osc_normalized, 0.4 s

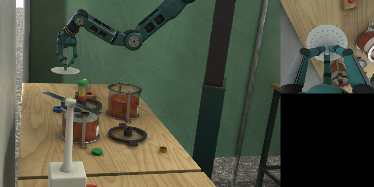R 591 195 217, 0 0 -100, -97 24 0, 9, tips 0 -14 152, 11 6 152, -11 6 152. Base. Camera -142 1960 660, 19 -94 -28, -97 -22 9

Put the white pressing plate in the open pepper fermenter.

[-0.633, -0.050, 0.007, -0.001, 0.000, 0.132, 0.86, 0.000, 0.000, 0.000, 0.000, 0.000, 0.000, 0.000, 0.000, 0.000, 0.000, 0.000, 0.000]
